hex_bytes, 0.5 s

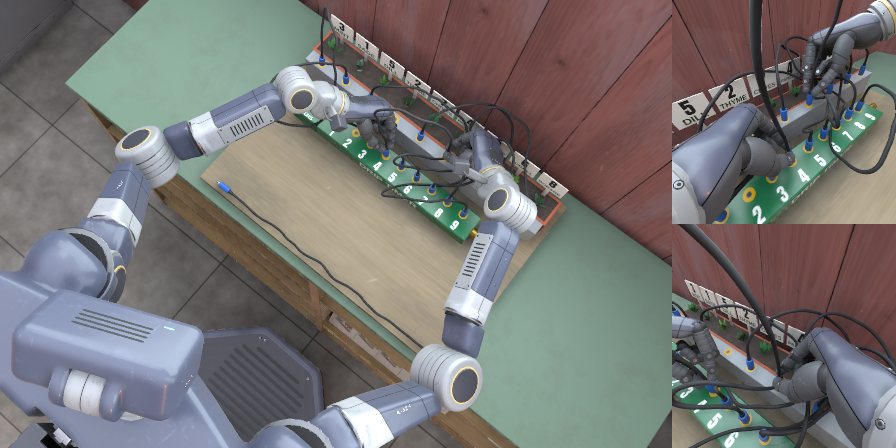R 233 1243 507, -49 82 29, 40 -9 91, 0, tips 15 36 125, 16 53 126, 6 44 69, -10 40 61, -21 40 56. L 108 1272 531, 34 83 -43, -86 9 -51, 0, tips 15 -38 125, 16 -55 126, 6 -44 70, -9 -40 62, -21 -39 56. Base. Camera 1363, 1 96 28, 100 -1 0

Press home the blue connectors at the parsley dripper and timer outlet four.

7B47D9850800800800FFF80181E7FB8027F18028008017D380180C7DA7F480F7CE7DA82286F800800800FFF8008008008008008008017FE7C87F57F57D97F77F97DF800800800
